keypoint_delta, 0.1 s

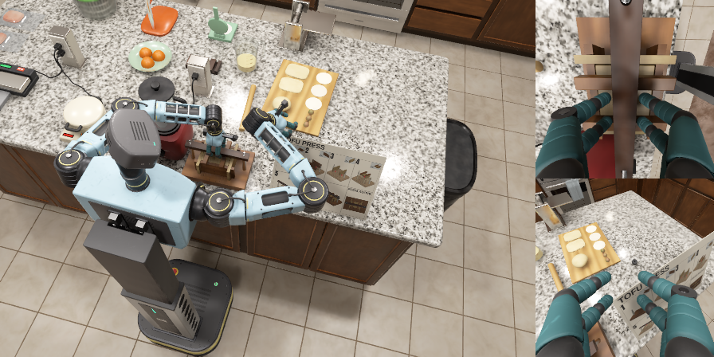R 122 1216 939, 54 68 50, 68 0 -73, 34, tips 18 -25 131, 19 25 131, -19 25 131, -19 -25 131. L -151 1437 964, 0 100 1, -23 1 -97, 35, tips 19 26 131, 19 -26 131, -19 -25 130, -19 25 131. Base. Camera 1576, 4 87 50, 100 -4 0

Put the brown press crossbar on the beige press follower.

R500500500496499503503499496t500500500i500500500m500500500r500499500 L500500500497499488502499512t500506500i500493500m500493500r500507500 B500500500
